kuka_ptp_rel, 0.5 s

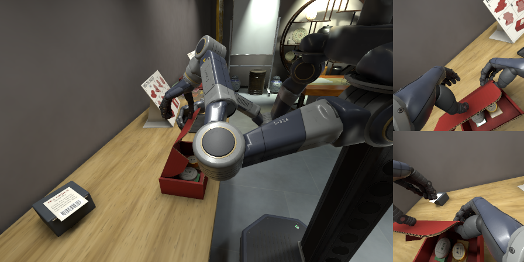R joints 26 25 -33 102 50 -64 39, 538 -31 976, 4 86 -51, 100 -5 1, 2, tips 9 36 124, 21 50 122, 4 57 123, -12 62 122, -27 64 109. L joints 16 81 -61 93 46 -102 57, 532 30 1054, 0 0 -100, -100 6 0, 61, tips 15 -10 125, 21 -86 126, 4 -86 126, -13 -87 121, -28 -89 109. Torso joints 550. Base. Camera 334 584 1317, 21 -84 -49, -97 -22 -4

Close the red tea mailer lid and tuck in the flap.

R: PTP_REL {A1 0.01, A2 0.00, A3 0.02, A4 -0.12, A5 0.06, A6 0.05, A7 -0.10}
R: GRIP(0.2)
R: SET_thumb({thumb_x 3.2, thumb_y 1.0, thumb_z -0.7})
R: SET_index({index_x -0.1, index_y 0.9, index_z 0.6})
R: SET_middle({middle_x -0.7, middle_y 1.4, middle_z 1.1})
R: SET_ring({ring_x -0.2, ring_y -0.2, ring_z -1.0})
L: PTP_REL {A1 -3.98, A2 0.53, A3 0.89, A4 -15.06, A5 11.98, A6 -4.07, A7 -6.12}
L: GRIP(48.1)
L: SET_thumb({thumb_x 0.2, thumb_y -11.7, thumb_z 0.0})
L: SET_index({index_x 0.0, index_y 4.0, index_z 0.0})
L: SET_middle({middle_x 0.1, middle_y 5.5, middle_z -0.8})
L: SET_ring({ring_x 0.2, ring_y 5.8, ring_z 0.2})
L: SET_little({little_x 0.3, little_y 6.2, little_z 0.1})
